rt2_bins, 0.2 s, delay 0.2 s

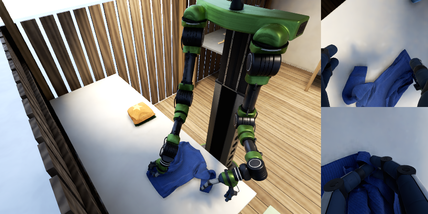R 611 -5 33, 30 -59 -75, -44 -79 43, 0, tips 0 -9 144, 12 1 147, -12 3 146. L 481 373 172, 46 -16 -87, 61 -66 44, 118, tips 0 68 145, 12 -67 147, -12 -68 147. Base. Camera 919 590 1134, -43 -62 -66, -79 61 -5

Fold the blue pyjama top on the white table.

0 128 128 128 128 128 128 193 128 121 129 128 137 128 128 135 128 128 128 128 128 128 128 16 128 128 128 128 128 128 128 128 128 128 128 128
